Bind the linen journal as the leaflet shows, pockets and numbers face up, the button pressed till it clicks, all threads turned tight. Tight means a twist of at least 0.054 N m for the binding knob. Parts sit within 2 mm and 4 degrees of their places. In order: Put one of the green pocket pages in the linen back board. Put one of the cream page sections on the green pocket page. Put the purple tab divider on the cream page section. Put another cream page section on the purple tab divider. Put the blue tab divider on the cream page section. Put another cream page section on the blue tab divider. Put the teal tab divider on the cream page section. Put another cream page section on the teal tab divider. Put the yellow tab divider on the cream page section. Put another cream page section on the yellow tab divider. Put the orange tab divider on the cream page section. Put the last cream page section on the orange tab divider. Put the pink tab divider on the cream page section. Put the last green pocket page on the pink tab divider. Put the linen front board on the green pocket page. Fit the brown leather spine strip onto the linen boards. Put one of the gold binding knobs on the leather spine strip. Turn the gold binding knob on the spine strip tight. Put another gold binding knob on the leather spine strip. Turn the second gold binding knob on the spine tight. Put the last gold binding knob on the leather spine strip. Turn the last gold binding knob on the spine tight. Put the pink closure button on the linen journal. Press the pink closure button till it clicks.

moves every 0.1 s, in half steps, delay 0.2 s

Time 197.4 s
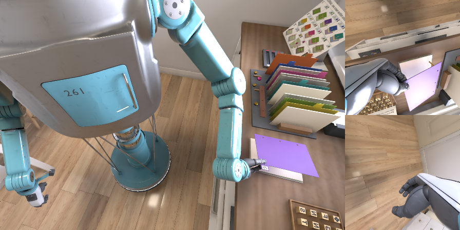C557 R345712278463584540508546412040t515519625i521574625m504575626e352614334 L586653295596508527505401511000t516459624i521448625m505449624e548601347

L500518500
hold
hold
hold
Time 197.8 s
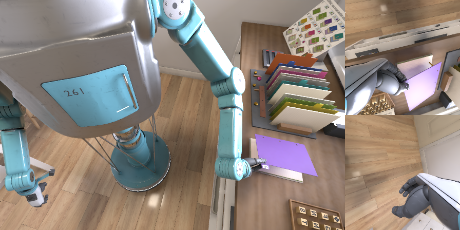C557 R345712278463584540508546412040t515519625i521574625m504575626e352614334 L588657296596508527505401511000t516459624i521448625m505449624e547602348

L502508501
L502516501t500476489
L500518500
L500516497
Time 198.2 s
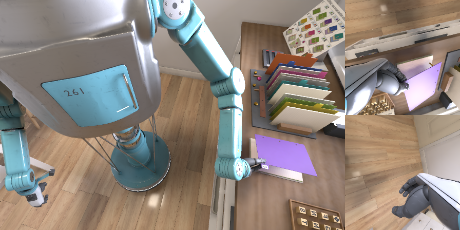C557 R345712278463584540508546412040t515519625i521574625m504575626e352614334 L588659297596508527505401511000t516459624i521448625m505449624e547602347

L498516499497500500500
L500514500494500501500
L502514504490500502500
L502514504489500504500
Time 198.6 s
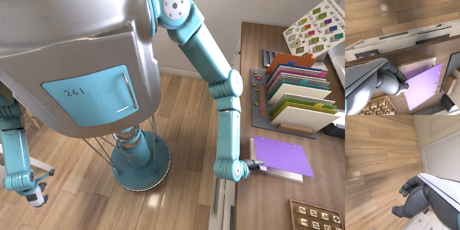C557 R345712278463584540508546412040t515519625i521574625m504575626e352614334 L588662296596509527505401513000t516459624i521448625m505448624e546603347

L502518504
L502522501500502500500
L500516500
hold
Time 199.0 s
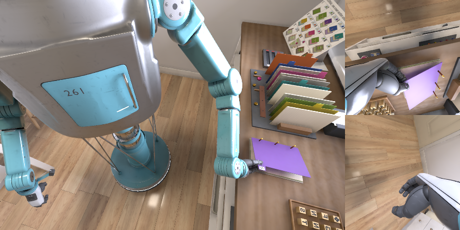C557 R345712278463584540508546412040t515519625i521574625m504575626e352614334 L588666297596512527507402518000t516459624i521448625m505448624e546603349

hold
Lt500481492i499510495m500506497
Lt500494498i500504499m500502499
Lt500501500i500499500m500499500
Lt500501500i500499500m500499500
Lt500501500i500498500m500498500
Lt500502500i500498500m500498500
